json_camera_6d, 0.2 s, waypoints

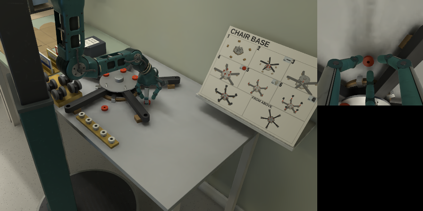R -51 -34 1378, -3 79 62, -90 24 -36, 41, tips 0 -28 152, 25 14 152, -26 15 153. Base. Camera 1640, 4 -79 -61
{"arm": {"position": [-0.051, -0.034, 1.378], "rotation": [0.436, 0.566, -0.700, -0.899, 0.245, -0.363], "gripper": 0.041, "thumb": [0.000, -0.028, 0.152], "index": [0.025, 0.014, 0.152], "middle": [-0.026, 0.015, 0.153]}, "base": [0.000, 0.000, 0.000]}

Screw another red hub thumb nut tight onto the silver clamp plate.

{"arm": {"position": [-0.053, -0.035, 1.379], "rotation": [0.439, 0.566, -0.698, -0.898, 0.244, -0.366], "gripper": 0.041, "thumb": [0.000, -0.028, 0.152], "index": [0.025, 0.015, 0.152], "middle": [-0.025, 0.014, 0.152]}, "base": [0.000, 0.000, 0.000]}
